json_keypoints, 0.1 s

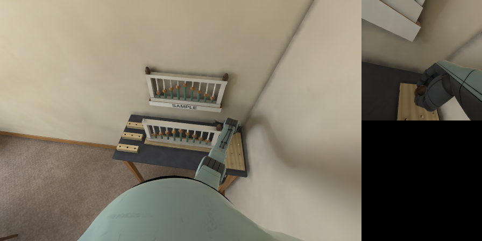R 632 -439 883, 0 0 -100, 68 -73 0, 22, tips 19 35 148, 31 76 150, 7 76 149, -14 52 68. Base. Head -9 53. Camera 104 -12 1782, 60 -10 -79, -16 -99 0
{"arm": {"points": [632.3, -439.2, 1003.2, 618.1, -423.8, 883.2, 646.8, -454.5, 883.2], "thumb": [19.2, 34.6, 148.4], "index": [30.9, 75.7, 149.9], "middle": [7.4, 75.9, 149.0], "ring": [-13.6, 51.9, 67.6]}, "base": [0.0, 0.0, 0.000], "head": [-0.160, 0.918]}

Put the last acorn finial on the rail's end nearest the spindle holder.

{"arm": {"points": [631.4, -439.3, 1020.1, 622.3, -429.2, 900.1, 640.8, -449.1, 900.1], "thumb": [20.9, 47.9, 145.5], "index": [29.9, 66.7, 147.9], "middle": [7.4, 71.5, 147.4], "ring": [-13.6, 52.2, 67.6]}, "base": [-0.1, 0.0, 0.000], "head": [-0.159, 0.918]}
